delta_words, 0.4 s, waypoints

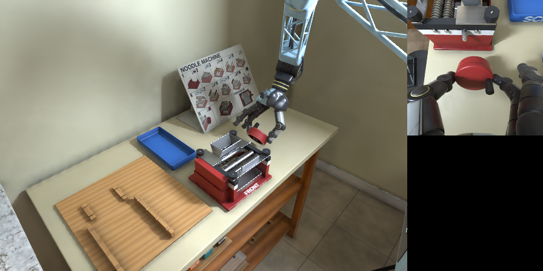R 202 622 871, -40 83 -39, -65 5 76, 76, tips 0 -53 175, 30 99 175, 0 46 178, -30 97 176. Base. Camera 697, -2 59 81, 100 3 0

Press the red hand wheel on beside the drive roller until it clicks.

R left 9 up 11 near 35 tipnear 19 tipleft 23 close 15t500530494i500497501m500457487r500499500 B500500500
